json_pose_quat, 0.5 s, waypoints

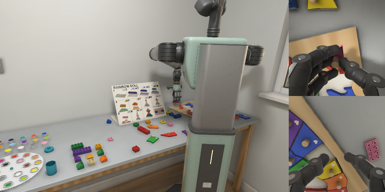R 466 -208 86, -7 -2 -100, -98 -17 7, 24, tips 0 -22 145, 23 103 129, 0 20 147, -23 103 129. L 574 82 91, -6 -2 -100, 94 34 -7, 8, tips 0 12 144, 23 -5 145, 0 -14 147, -23 -3 146. Base. Camera -989 345 608, 95 1 -30, 2 -100 3
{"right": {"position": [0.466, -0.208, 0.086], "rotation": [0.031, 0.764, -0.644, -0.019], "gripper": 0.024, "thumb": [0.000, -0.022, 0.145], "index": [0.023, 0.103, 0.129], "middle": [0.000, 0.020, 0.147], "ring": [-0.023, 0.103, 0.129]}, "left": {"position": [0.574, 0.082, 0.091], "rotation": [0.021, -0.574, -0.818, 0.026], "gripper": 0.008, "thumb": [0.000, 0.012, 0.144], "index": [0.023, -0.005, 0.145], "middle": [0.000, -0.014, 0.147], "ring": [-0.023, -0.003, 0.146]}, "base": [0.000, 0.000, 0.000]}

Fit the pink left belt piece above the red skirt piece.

{"right": {"position": [0.465, -0.272, 0.083], "rotation": [0.022, 0.492, -0.870, -0.031], "thumb": [0.000, -0.023, 0.145], "index": [0.023, 0.102, 0.129]}, "left": {"position": [0.563, -0.010, 0.091], "rotation": [0.008, -0.262, -0.965, 0.034], "gripper": 0.000, "thumb": [0.000, 0.008, 0.143], "middle": [0.000, -0.008, 0.145], "ring": [-0.023, -0.004, 0.146]}}
